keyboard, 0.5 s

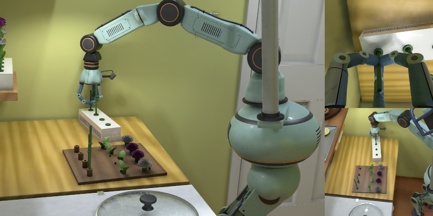R -260 576 1897, 0 100 -1, -16 -1 -99, 2, tips 0 -9 131, 7 5 131, -8 5 131. Base. Camera 661, 2 29 96, 100 -6 0

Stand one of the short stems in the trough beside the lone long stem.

> r3 z25 thumb 0 -14 2 index 14 8 3 middle -14 8 3
